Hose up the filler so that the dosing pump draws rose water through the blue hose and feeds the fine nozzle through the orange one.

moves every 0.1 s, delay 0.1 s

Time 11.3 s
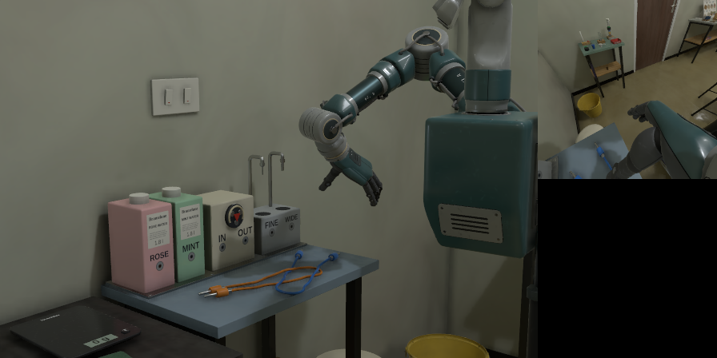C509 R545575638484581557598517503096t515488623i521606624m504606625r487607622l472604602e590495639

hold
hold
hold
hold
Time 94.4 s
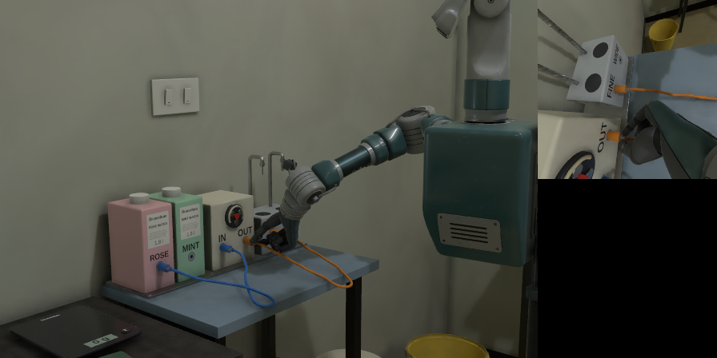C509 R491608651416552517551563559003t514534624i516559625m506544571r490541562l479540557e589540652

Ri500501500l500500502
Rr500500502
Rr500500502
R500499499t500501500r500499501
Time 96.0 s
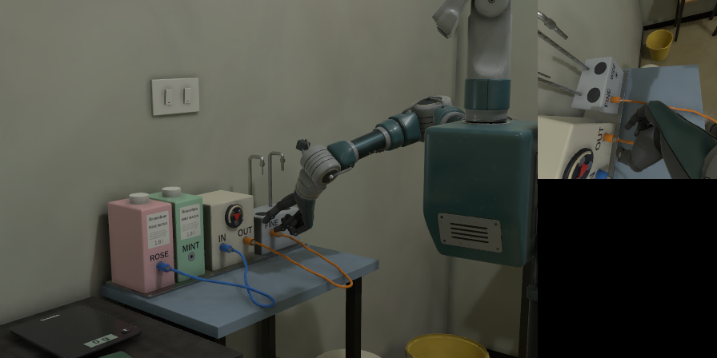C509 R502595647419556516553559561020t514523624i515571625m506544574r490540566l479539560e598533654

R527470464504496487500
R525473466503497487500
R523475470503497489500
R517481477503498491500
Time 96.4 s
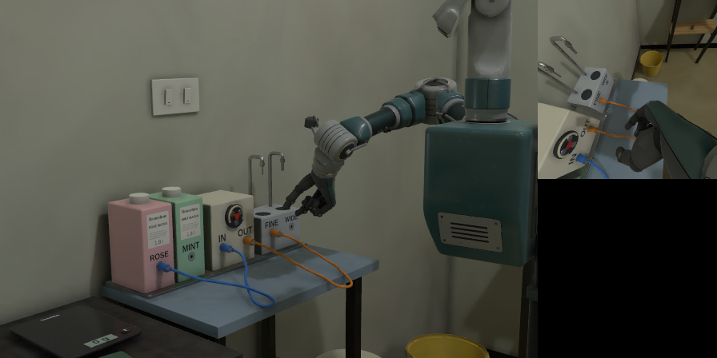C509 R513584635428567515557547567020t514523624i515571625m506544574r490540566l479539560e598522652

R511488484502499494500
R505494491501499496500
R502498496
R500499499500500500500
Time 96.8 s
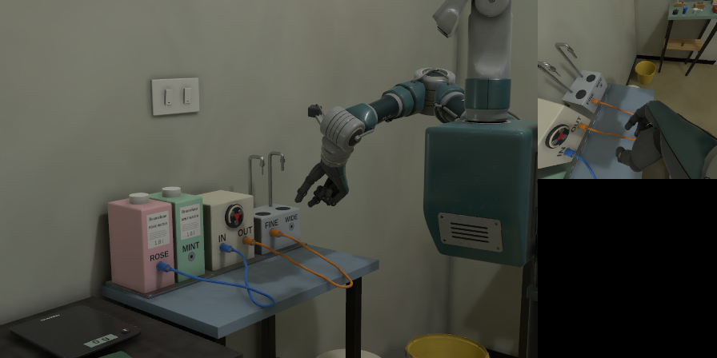C509 R520577626435575516560537570020t514523624i515571625m506544574r490540566l479539560e596517650

R500500499
hold
hold
hold
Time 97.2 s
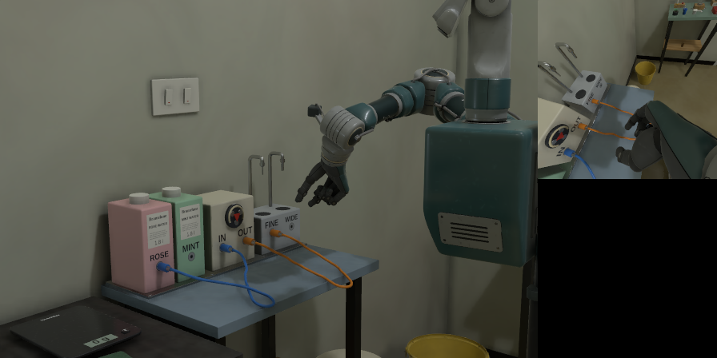C509 R520577626436575516560537570020t514523624i515571625m506544574r490540566l479539560e596517650

hold
hold
hold
hold
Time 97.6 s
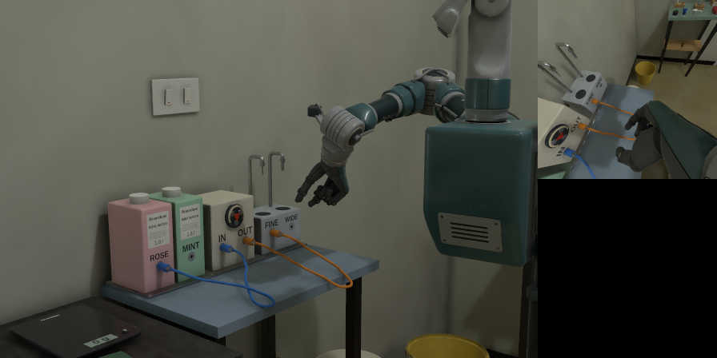C509 R520577626436575516560537570020t514523624i515571625m506544574r490540566l479539560e596517650

hold
hold
hold
hold
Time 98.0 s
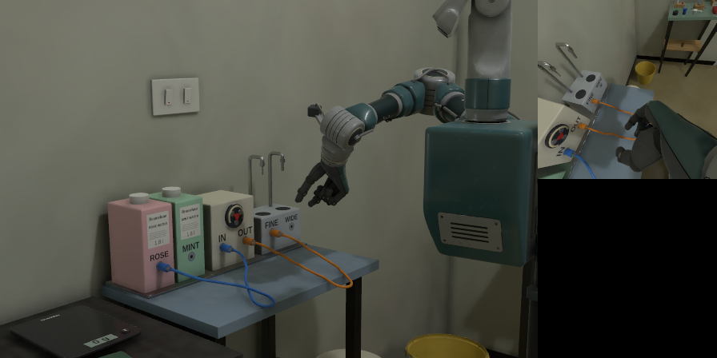C509 R520577626436575516560537570020t514523624i515571625m506544574r490540566l479539560e596517650

done
